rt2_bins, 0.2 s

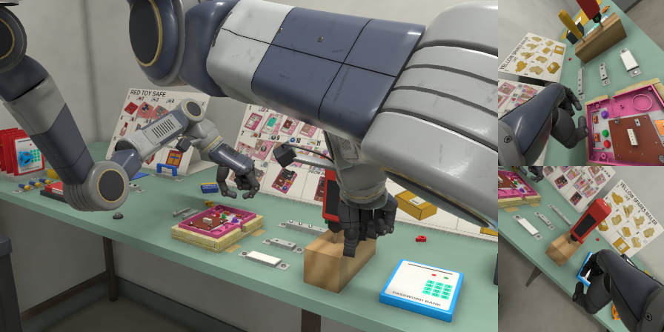R 339 -300 116, 0 0 -100, 99 17 0, 4, tips 18 33 106, 18 61 108, 6 44 74, -10 40 66, -21 39 59. L 548 67 68, 13 -3 -99, -32 94 -7, 4, tips 18 -33 106, 18 -61 108, 6 -43 72, -10 -40 66, -21 -39 59. Base. Camera -266 -518 428, 79 55 -27, 56 -83 -1

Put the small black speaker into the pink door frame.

0 128 128 128 128 128 128 243 128 128 128 128 128 128 128 128 128 128 128 128 128 128 128 128 128 128 128 128 128 244 128 128 128 128 128 128 128 128 129 128 128 128 128 128 128 128 128 128
